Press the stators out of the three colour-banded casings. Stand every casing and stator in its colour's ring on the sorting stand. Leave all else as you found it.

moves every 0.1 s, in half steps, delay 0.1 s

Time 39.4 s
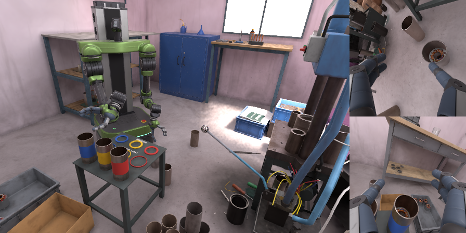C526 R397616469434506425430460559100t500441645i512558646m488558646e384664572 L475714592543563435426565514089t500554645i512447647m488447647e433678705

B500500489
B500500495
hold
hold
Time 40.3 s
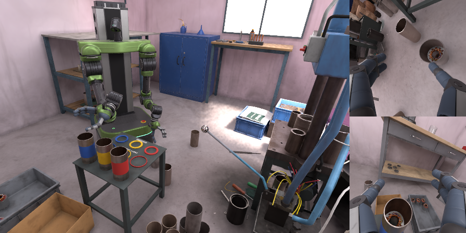C526 R389616468431506428432460562100t500441645i512558646m488558646e380664573 L475717590537564433430567525089t500554645i512447647m488447647e432679701

L593576548539570480500
L596576548543572482500
L599574549544574484500
L599570549546574487500
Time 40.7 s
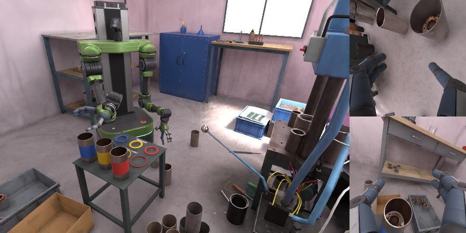C526 R389616468431506428432460562100t500441645i512558646m488558646e380664573 L488728597521573436453565559090t500554645i512447647m488447647e433681689

L599564549549572491500
L595556549550572493500
L592548549549570495500
L587540549550570497500
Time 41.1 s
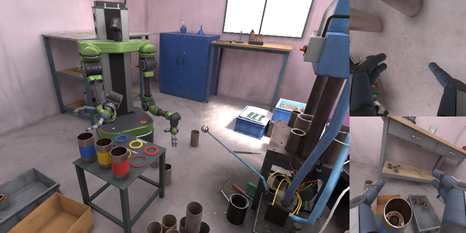C526 R389616468431506428432460562100t500441645i512558646m488558646e380664573 L506741606501588453491547588090t500554645i512447647m488447647e444683676

L583532550551570499500
L577524548554570499500
L572518547555570501500
L567510543556568503500
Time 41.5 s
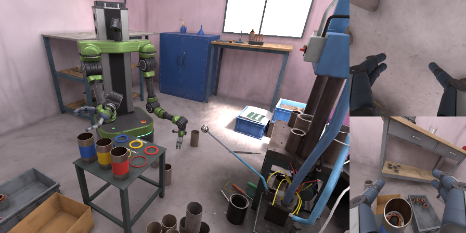C526 R389616468431506428432460562100t500441645i512558646m488558646e380664573 L517747613490597477523525594090t500554645i512447647m488447647e456681665

L561506545555568506500
L557500542556566507500
L553496543556566507500
L549492540557564509500
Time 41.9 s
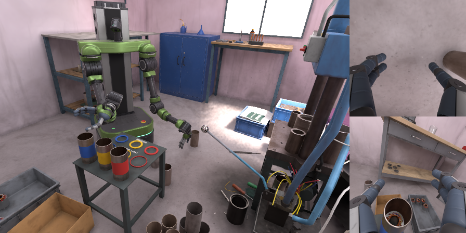C526 R389616468431506428432460562100t500441645i512558646m488558646e380664573 L528749621485598512557499582090t500554645i512447647m488447647e465678657

L544488541557564509500
L540486538559562511500
L538484538561560511500
L534484535561558511500
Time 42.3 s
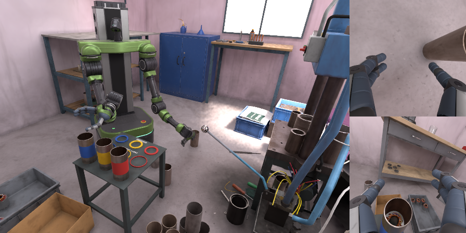C526 R389616468431506428432460562100t500441645i512558646m488558646e380664573 L537748629492586550585479549090t500554645i512447647m488447647e469676651

L531484535562558513500
L526484531562558513500
L524486530565556514500
L521488529567554513500
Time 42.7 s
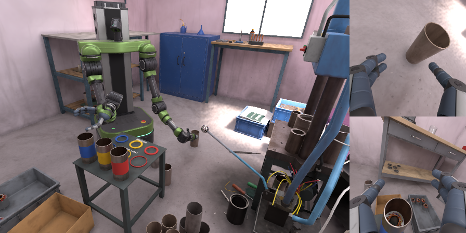C526 R389616468431506428432460562100t500441645i512558646m488558646e380664573 L543745636508564576596475511090t500554645i512447647m488447647e469675648

L515490528567554513500
L509494530567552513500
L503498531567550513500
L499500529557542509500
